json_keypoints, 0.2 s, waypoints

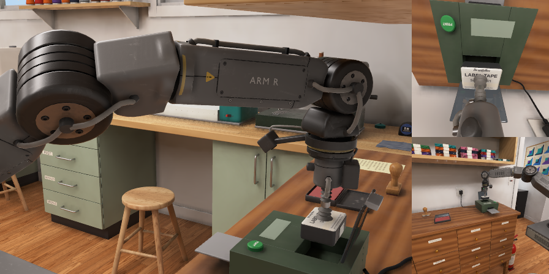R 562 329 124, -1 0 -100, -30 96 1, 0. Base. Camera 711 -262 393, -50 83 -24, 86 51 0
{"arm": {"points": [563.0, 328.1, 244.2, 564.9, 319.0, 124.2, 559.0, 338.1, 124.3]}, "base": [0.0, 0.0, 0.000]}

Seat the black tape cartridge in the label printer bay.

{"arm": {"points": [565.3, 328.3, 232.2, 567.1, 319.1, 112.2, 561.2, 338.2, 112.3]}}
